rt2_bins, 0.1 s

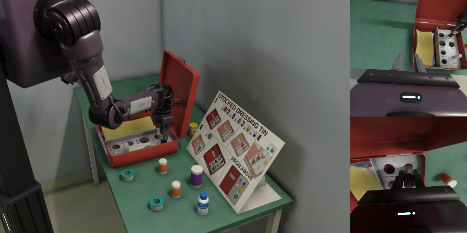R 485 -129 79, 0 0 -100, -43 -90 0, 27. L 392 258 237, 64 -31 -71, -44 -90 0, 30. Base. Camera -375 -934 868, 65 56 -51, 65 -76 0

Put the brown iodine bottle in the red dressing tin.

0 128 128 127 128 128 128 255 128 128 128 128 128 128 185 128 128 128
